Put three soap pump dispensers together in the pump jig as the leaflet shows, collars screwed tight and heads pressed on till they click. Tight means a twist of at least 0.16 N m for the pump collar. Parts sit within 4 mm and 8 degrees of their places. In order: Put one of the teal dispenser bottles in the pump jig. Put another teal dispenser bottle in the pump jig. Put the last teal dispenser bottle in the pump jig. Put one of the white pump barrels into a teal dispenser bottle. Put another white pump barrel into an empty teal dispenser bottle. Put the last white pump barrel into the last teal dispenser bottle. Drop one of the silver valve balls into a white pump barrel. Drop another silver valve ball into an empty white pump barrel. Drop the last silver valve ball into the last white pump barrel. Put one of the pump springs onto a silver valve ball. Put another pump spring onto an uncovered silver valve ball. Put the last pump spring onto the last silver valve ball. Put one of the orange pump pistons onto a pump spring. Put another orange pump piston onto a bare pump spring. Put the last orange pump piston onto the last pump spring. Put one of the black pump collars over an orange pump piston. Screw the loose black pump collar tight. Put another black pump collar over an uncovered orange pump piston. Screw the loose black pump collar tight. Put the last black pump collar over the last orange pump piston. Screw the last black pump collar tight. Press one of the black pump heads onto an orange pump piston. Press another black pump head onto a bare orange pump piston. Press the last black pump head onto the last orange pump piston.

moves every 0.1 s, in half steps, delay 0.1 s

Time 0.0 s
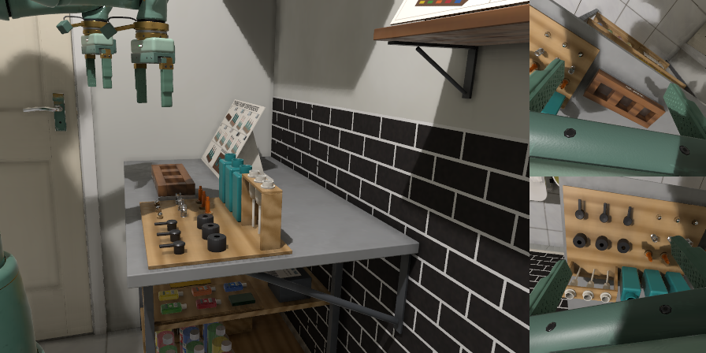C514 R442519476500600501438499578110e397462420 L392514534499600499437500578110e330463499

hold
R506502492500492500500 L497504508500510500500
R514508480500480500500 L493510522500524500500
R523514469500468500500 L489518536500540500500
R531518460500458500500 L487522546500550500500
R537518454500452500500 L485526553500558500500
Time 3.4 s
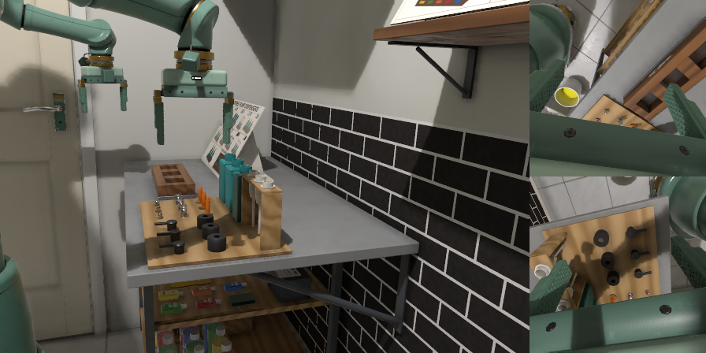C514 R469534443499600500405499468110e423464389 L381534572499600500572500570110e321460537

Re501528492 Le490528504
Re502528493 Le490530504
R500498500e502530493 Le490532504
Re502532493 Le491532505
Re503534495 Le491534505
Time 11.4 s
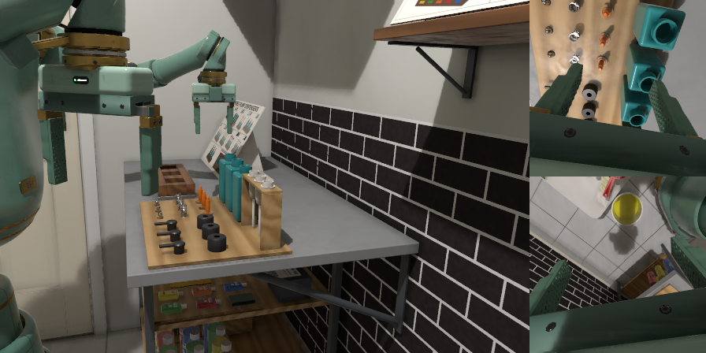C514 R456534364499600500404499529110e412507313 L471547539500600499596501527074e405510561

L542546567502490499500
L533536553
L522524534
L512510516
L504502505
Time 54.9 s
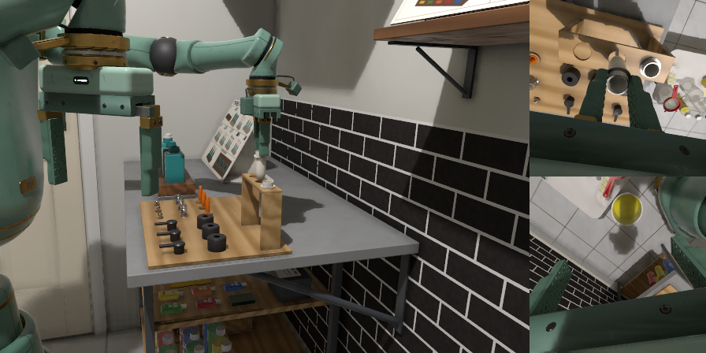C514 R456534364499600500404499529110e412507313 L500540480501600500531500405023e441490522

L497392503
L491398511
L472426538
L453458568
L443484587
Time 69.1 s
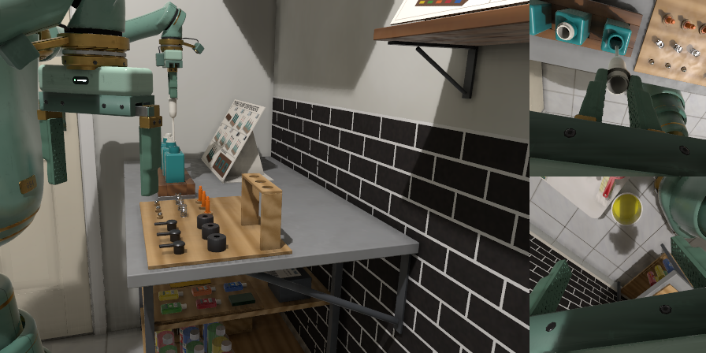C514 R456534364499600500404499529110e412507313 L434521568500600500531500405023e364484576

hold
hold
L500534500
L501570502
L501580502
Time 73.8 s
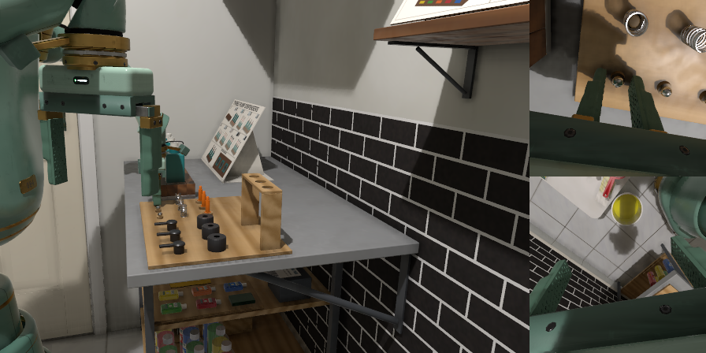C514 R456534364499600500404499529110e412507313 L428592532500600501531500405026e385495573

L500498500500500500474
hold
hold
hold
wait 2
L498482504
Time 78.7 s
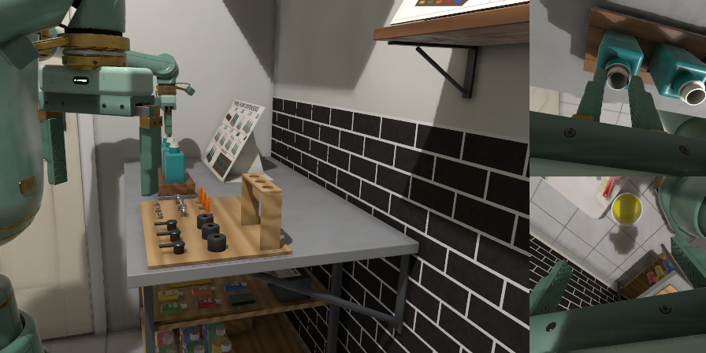C514 R456534364499600500404499529110e412507313 L420555613500600500531500405026e359486576

L499488498
L499472498
L503472476
L507488441
L512502413e472504498
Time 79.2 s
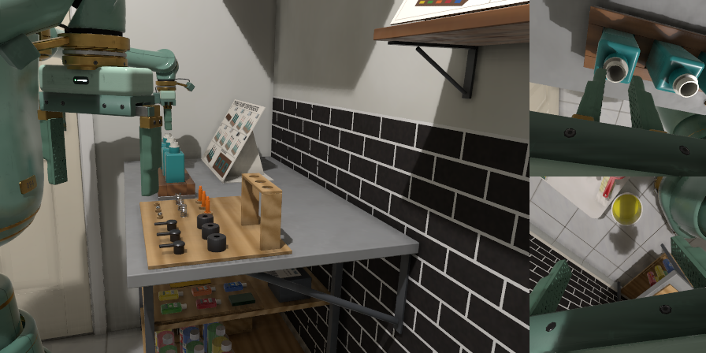C514 R456534364499600500404499529110e412507313 L421550607500600500531500405026e356486575

L512508399e476506497
L513506396e485504498
L511504394
L513504393
L514508392
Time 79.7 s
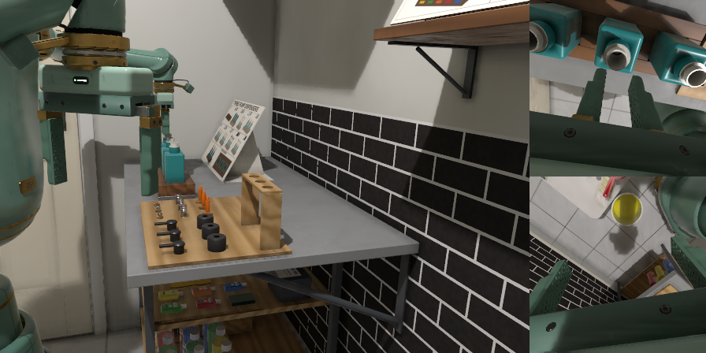C514 R456534364499600500404499529110e412507313 L424552580500600501531501405026e352486575

L514514395
L514520397
L512532402497500500500
L512546407
L512556413
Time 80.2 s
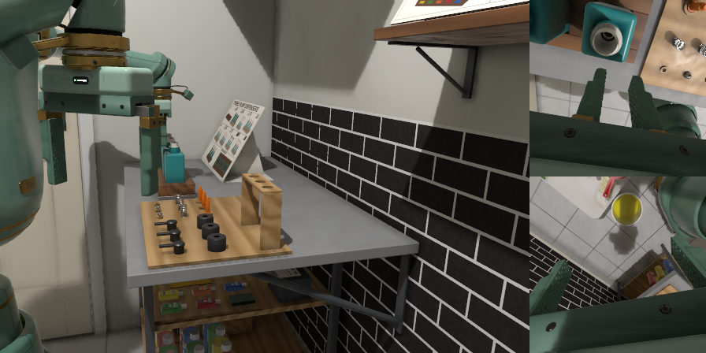C514 R456534364499600500404499529110e412507313 L428559553500600501531501405026e361486576

L511560416
L511564416
L510564417
L508564418e583520486
L510564420
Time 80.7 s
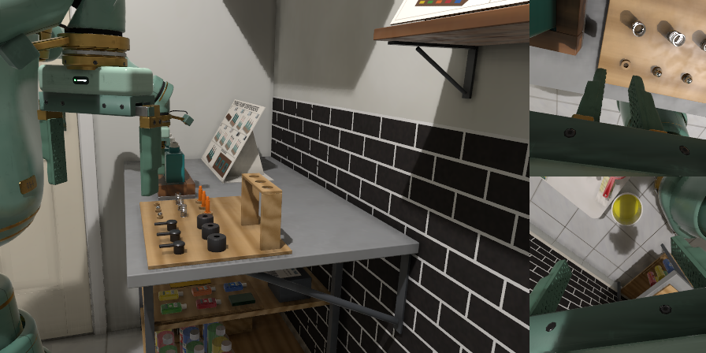C514 R456534364499600500404499529110e412507313 L430577531500600501531501405026e381491574

L510554430499500498500
L505540448
L503524470
hold
hold
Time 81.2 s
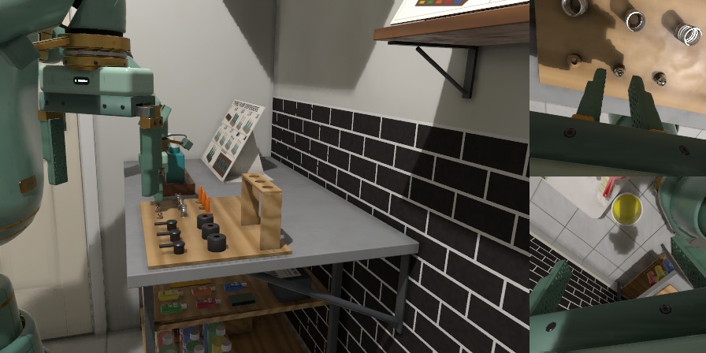C514 R456534364499600500404499529110e412507313 L432586519500600500531500405026e394496570

hold
hold
L500516500
L498530501
L498528501
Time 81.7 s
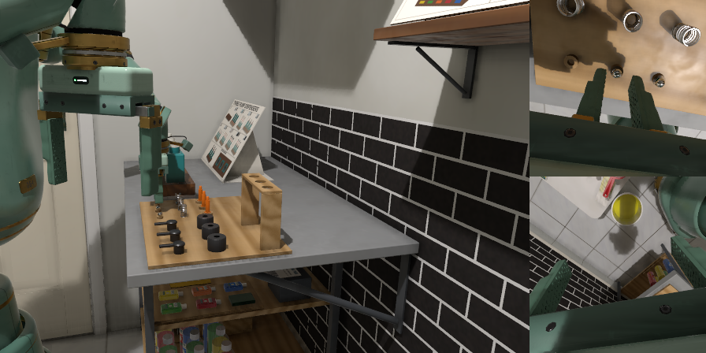C514 R456534364499600500404499529110e412507313 L432589519500600500532500405026e395498570

L500516500
L500508500
hold
hold
L500498500500500500474
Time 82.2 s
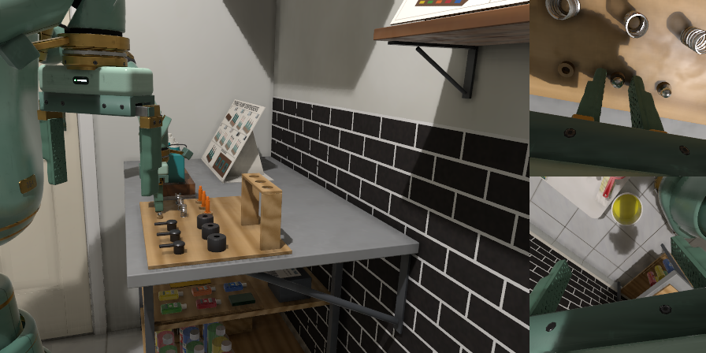C514 R456534364499600500404499529110e412507313 L432592519500600500531500405026e395499569

hold
hold
hold
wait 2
L497482503
L496460511
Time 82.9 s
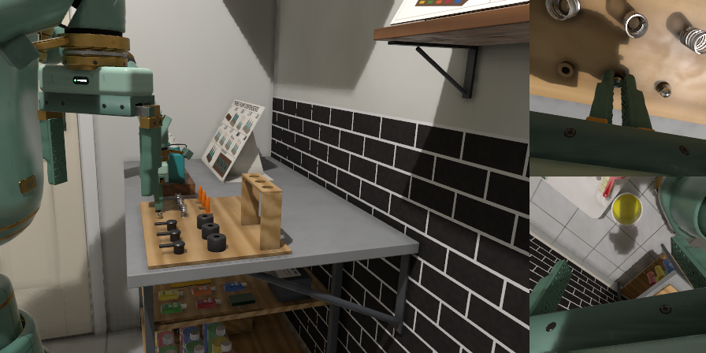C514 R456534364499600500404499529110e412507313 L432591520500600500531500405010e395498570

L498442534
L495430558
L494426572
L493428578
L495428579
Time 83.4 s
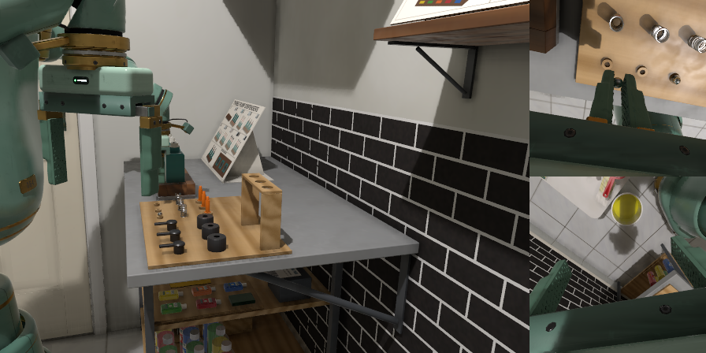C514 R456534364499600500404499529110e412507313 L431571536501600500531499405010e377489575

L494428582
L493430583
L493432583
L494440587
L495450595e465502499
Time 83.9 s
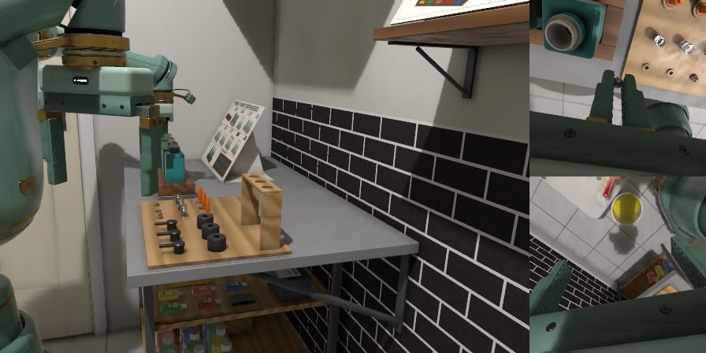C514 R456534364499600500404499529110e412507313 L430554556501600499531499405010e361485576

L493464602e472504498
L493476604e482504500
L493490604503500500500e492500499
L492502600e501500502
L495508579e504500502
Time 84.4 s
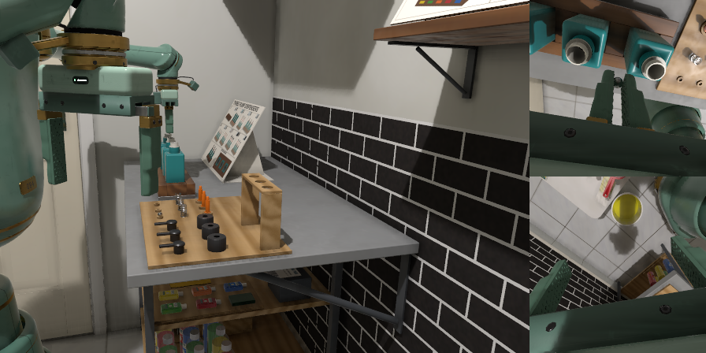C514 R456534364499600500404499529110e412507313 L428549583500600499531499405010e356486576

L498508555e507502502
L498504528e504502502
Le500500500
hold
hold
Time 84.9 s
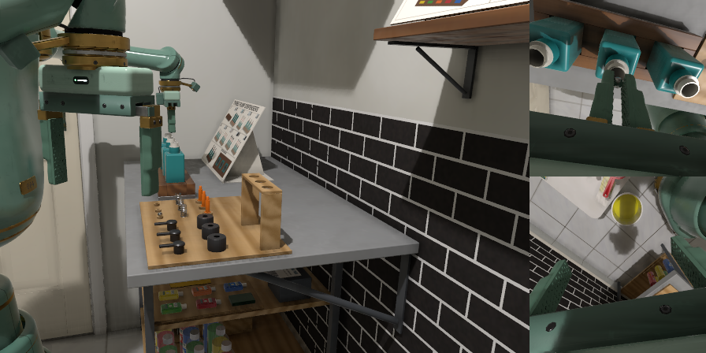C514 R456534364499600500404499529110e412507313 L427550591500600500531500405010e357486576

L497514500
L497526500
L497520500
L500508500
L500502500
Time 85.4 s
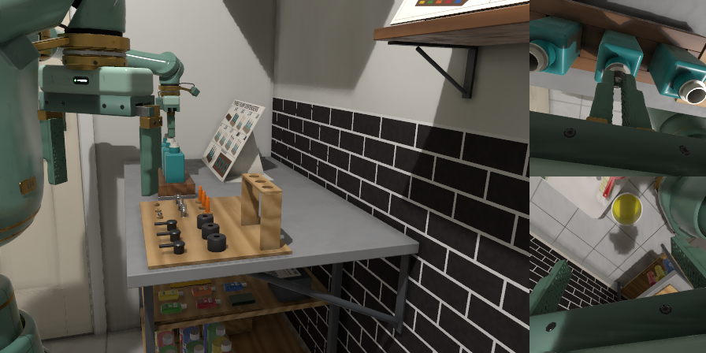C514 R456534364499600500404499529110e412507313 L427554591500600500531500405010e357486576

hold
hold
L499500498500500500516
hold
hold
hold
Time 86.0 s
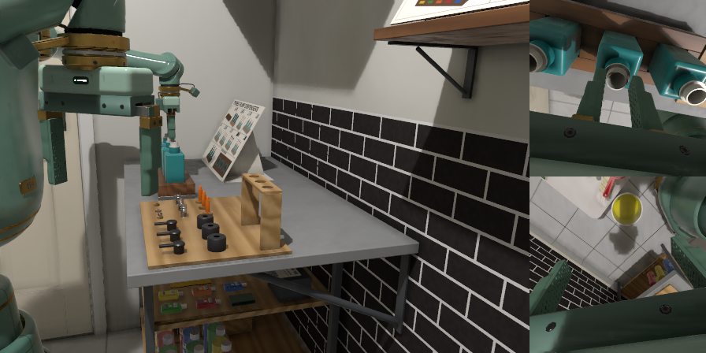C514 R456534364499600500404499529110e412507313 L427554591500600500531500405026e357486576

L499490498
L500472494
L503468470
L506478434
L508494408
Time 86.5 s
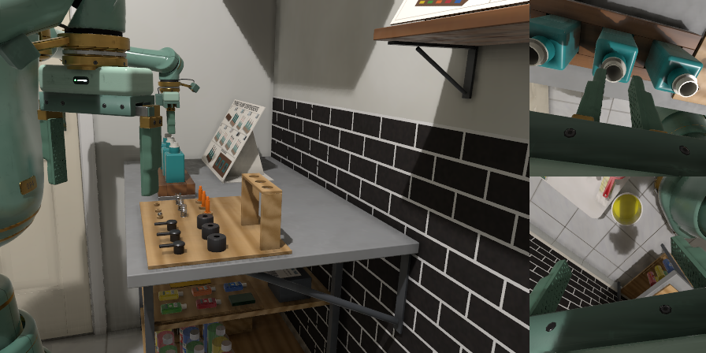C514 R456534364499600500404499529110e412507313 L428550586500600500531500405026e356486576

L511508400
L511514397
L511514394
L511520397
L511536403
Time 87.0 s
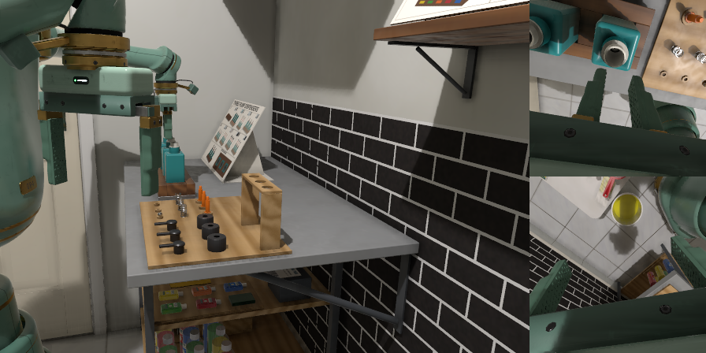C514 R456534364499600500404499529110e412507313 L431553556500600501531501405026e362486576

L510550409497500500500
L509556413
L509558416e568510496
L509558413
L510556414
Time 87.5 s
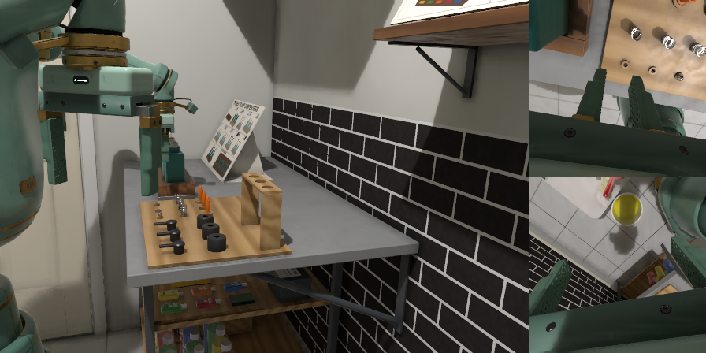C514 R456534364499600500404499529110e412507313 L434568533500600501531501405026e380489575

L509558413
L510558414
L507558414
L506550425e573530462
L506534447
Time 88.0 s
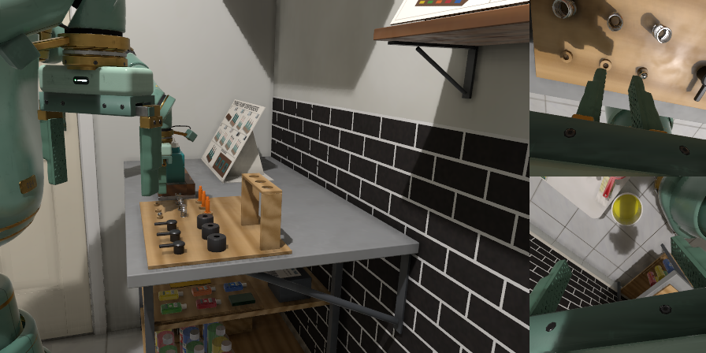C514 R456534364499600500404499529110e412507313 L435582512500600501531501405026e402497566

L505520469
L501508489
L499502498
hold
hold
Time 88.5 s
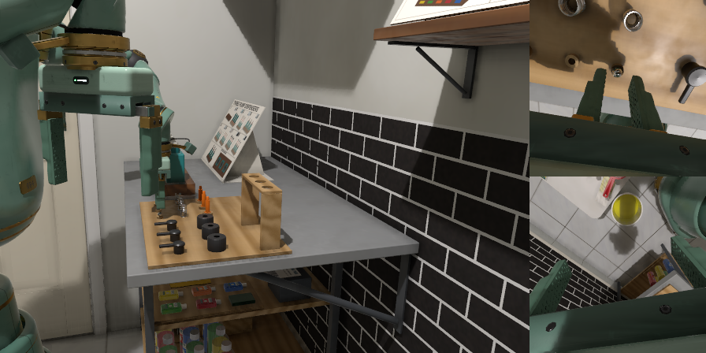C514 R456534364499600500404499529110e412507313 L436586506500600500531500405026e406499564

L500516500
L497532500
L497528500
L498518501
hold
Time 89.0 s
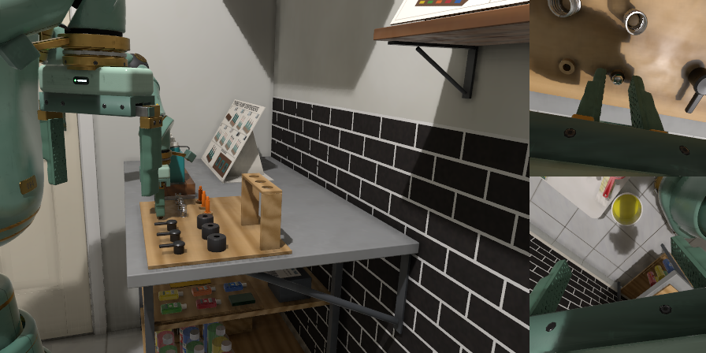C514 R456534364499600500404499529110e412507313 L436592506500600500531500405026e407502563

hold
L500500500
L500500500500500500474
hold
hold
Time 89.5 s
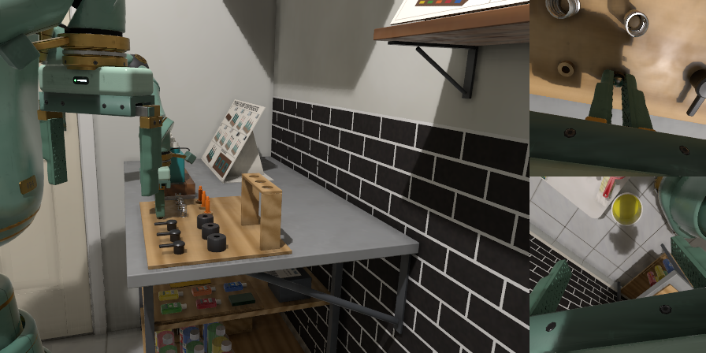C514 R456534364499600500404499529110e412507313 L436592506500600500531500405010e407502563

hold
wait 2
L500482503
L499462511
L498444537
L496436562
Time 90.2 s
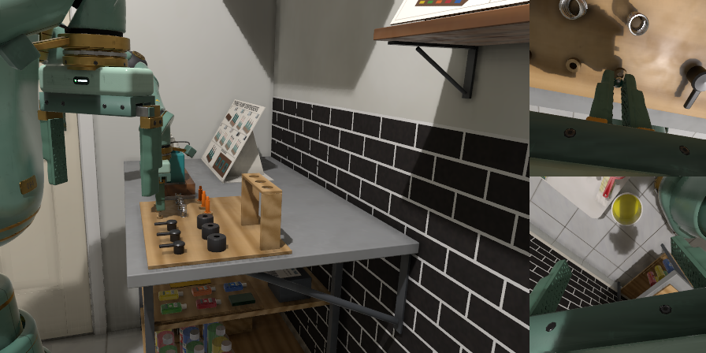C514 R456534364499600500404499529110e412507313 L436585510500600500531500405010e403498566

L496436578
L497438585
L498442589
L498442589
L495442589
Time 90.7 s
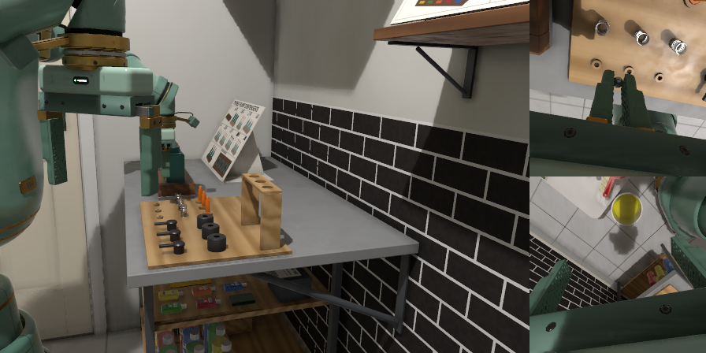C514 R456534364499600500404499529110e412507313 L435568532500600500531500405010e381489575

L497442590
L497442590
L497444590
L497452593
L498462592
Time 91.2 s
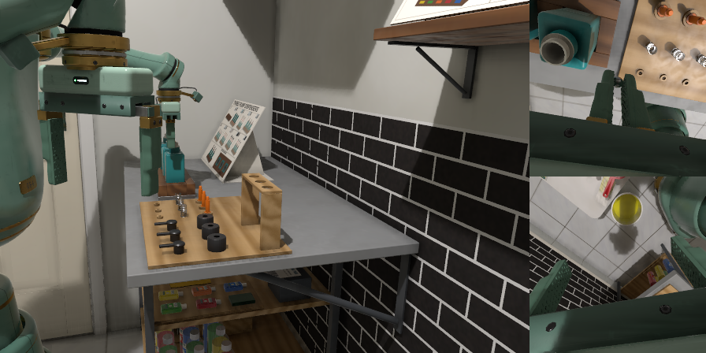C514 R456534364499600500404499529110e412507313 L434553559500600499531499405010e365486576

L498476574
L498488552
L498496525
L499498508
hold
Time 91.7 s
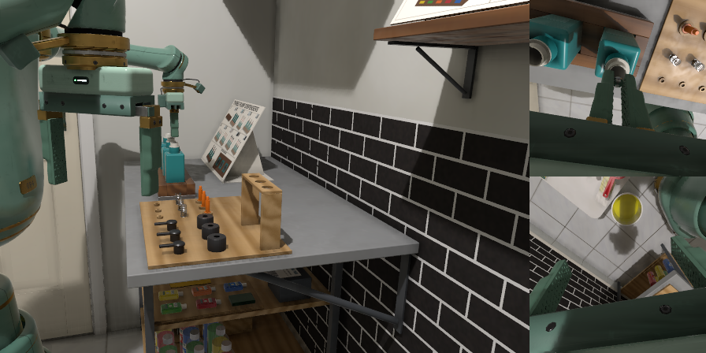C514 R456534364499600500404499529110e412507313 L434550568500600500531500405010e363486576

hold
L499514498
L499524498
L500520500
L500510500
hold
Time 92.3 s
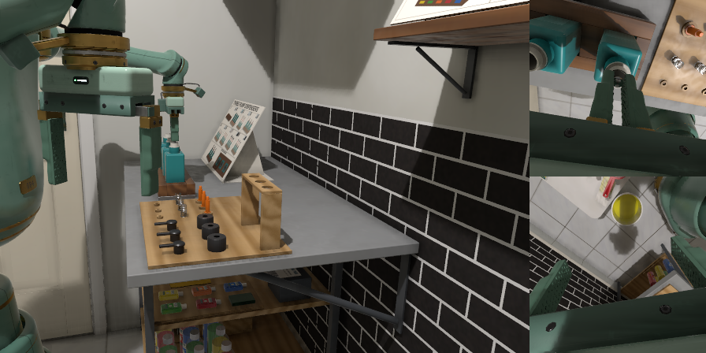C514 R456534364499600500404499529110e412507313 L434554568500600500531500405010e363486576

hold
hold
L498500501500500500516
hold
hold
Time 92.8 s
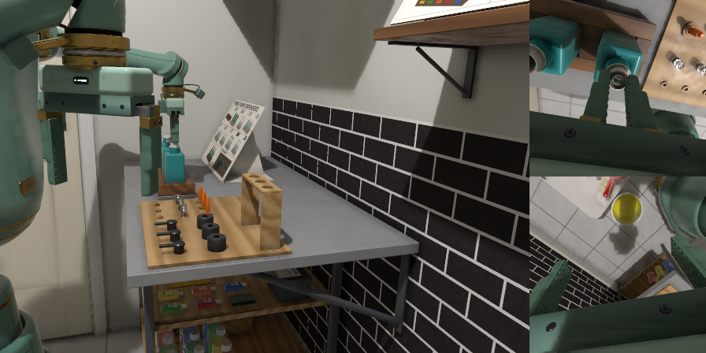C514 R456534364499600500404499529110e412507313 L434554568500600500531500405026e363486576

hold
L500490497
L500474494
L505472475500500500504
L512488441
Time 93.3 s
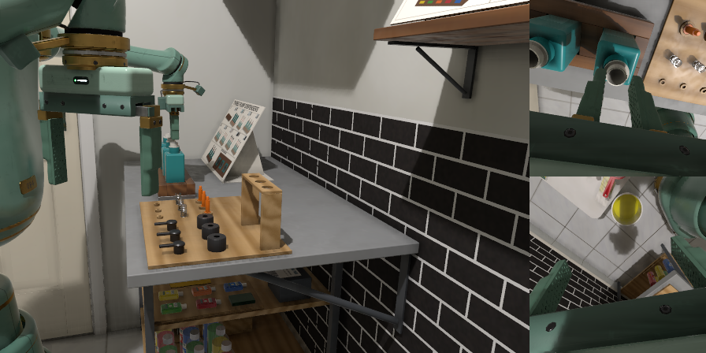C514 R456534364499600500404499529110e412507313 L435551566500600500531500405031e363486576

L519520422
L519552425
L516574436
L514582443e553510496
L512586444e559512491
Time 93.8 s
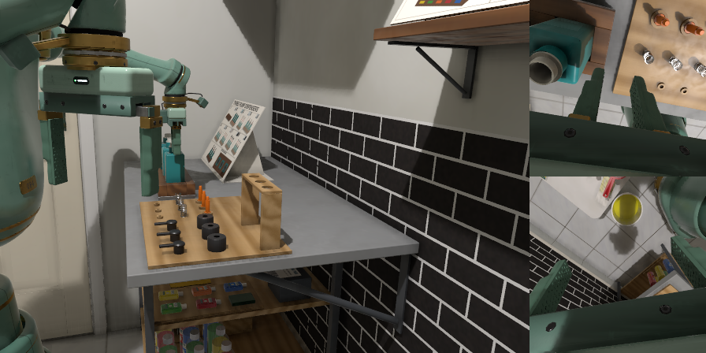C514 R456534364499600500404499529110e412507313 L439565548499600500531500405030e376488576

L514586446e562514489
L510576454e555520487
L509554468
L504532480
hold
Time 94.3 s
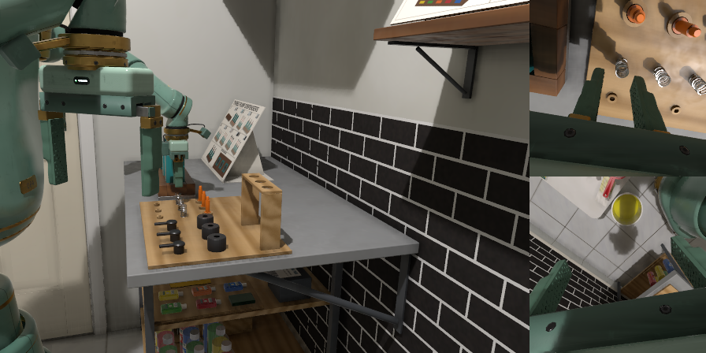C514 R456534364499600500404499529110e412507313 L442582537499600500531500405030e389492573

hold
hold
hold
L502516499
L503532497
L502530499
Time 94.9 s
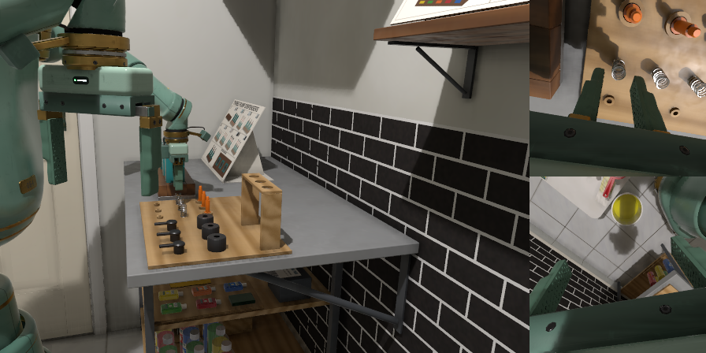C514 R456534364499600500404499529110e412507313 L442584537500600500531500405030e390493572

L500518500
hold
L500502500
L500500500
L500500500500500500470
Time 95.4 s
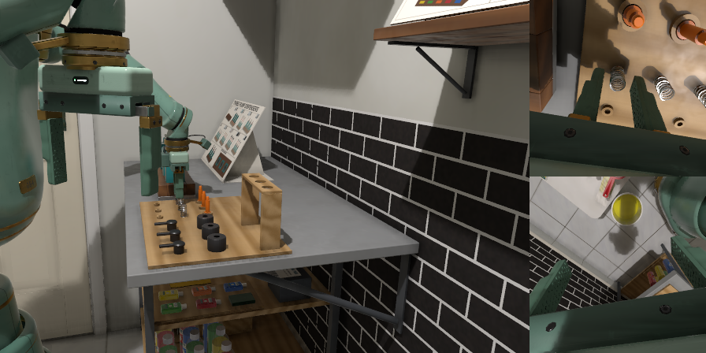C514 R456534364499600500404499529110e412507313 L442588537500600500531500405030e391494571

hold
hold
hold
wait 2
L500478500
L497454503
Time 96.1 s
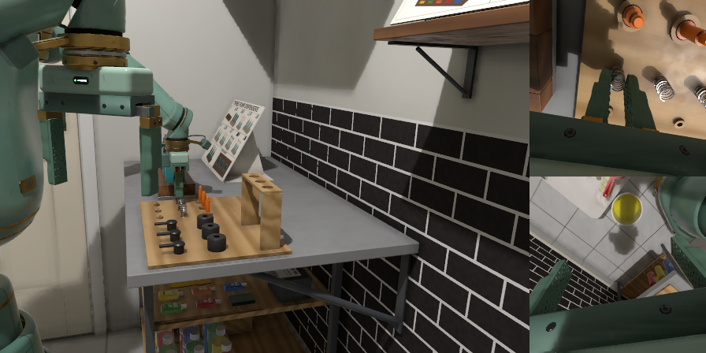C514 R456534364499600500404499529110e412507313 L442585537500600500531500405016e391494572

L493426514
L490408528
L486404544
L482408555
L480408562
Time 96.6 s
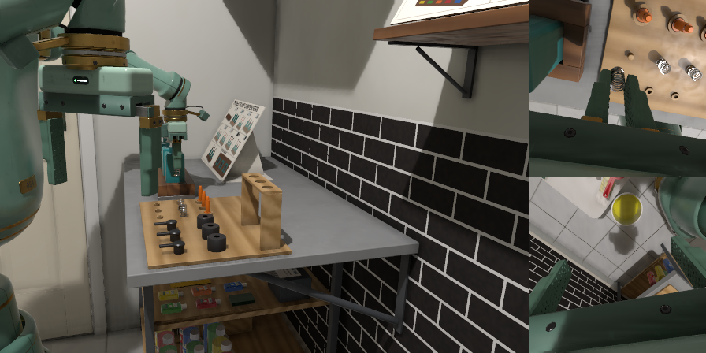C514 R456534364499600500404499529110e412507313 L440564546500600500531500405016e376487575

L479412564
L477422574
L475434583
L471452594
L469468601
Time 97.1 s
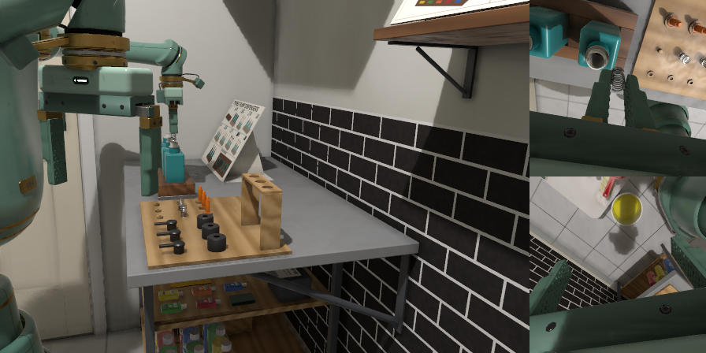C514 R456534364499600500404499529110e412507313 L433544569500600499531499405016e361485576

L467486606e465508499
L469500607e472510498
L469508607e482508497
Re498500501 L467508608e489504499
L466508607
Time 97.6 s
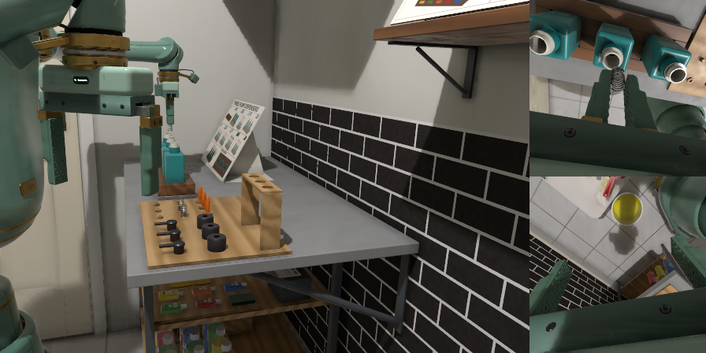C514 R456534364499600500404499529110e412507313 L425544595500600499531499405016e355487575

L468508603
L476508582
L483506557
L491502529
L496500511503500500500
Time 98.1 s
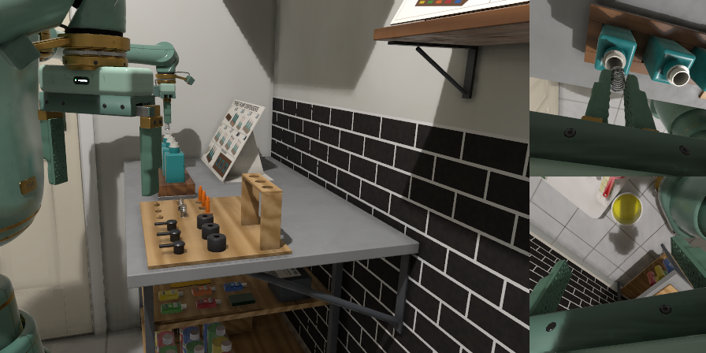C514 R456534364499600500404499529110e412507313 L419545613500600499531499405016e357487576

hold
hold
L502506499
L504514499
L504516499
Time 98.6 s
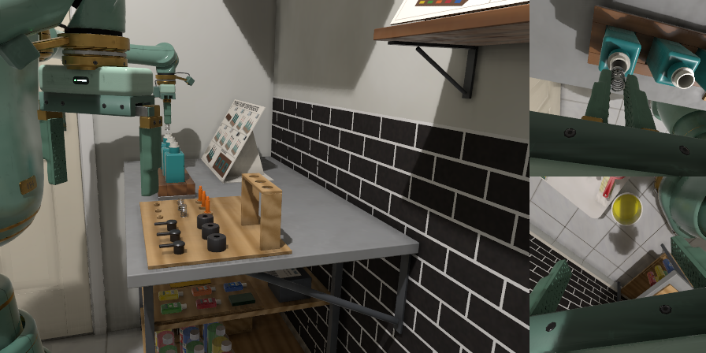C514 R456534364499600500404499529110e412507313 L420547613500600500531500405016e358487576

L502514499
L500518500
L497526500
L498526501
L500522500
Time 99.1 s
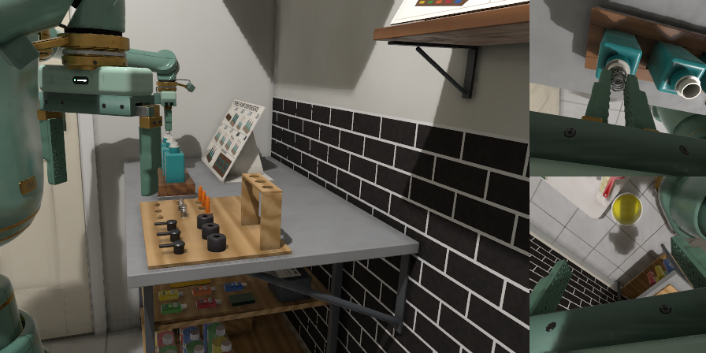C514 R456534364499600500404499529110e412507313 L420553613500600500531500405016e359487576

L500512500
hold
hold
L499498498500500500514
hold
L500500500
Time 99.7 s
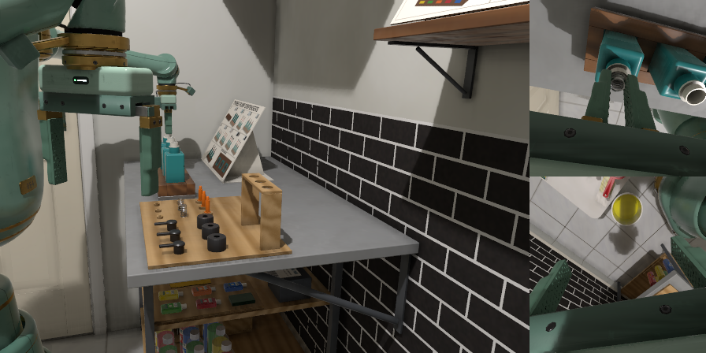C514 R456534364499600500404499529110e412507313 L420554613500600500531500405030e359487576

hold
L500496500
L502480493
L504466480
L514480446
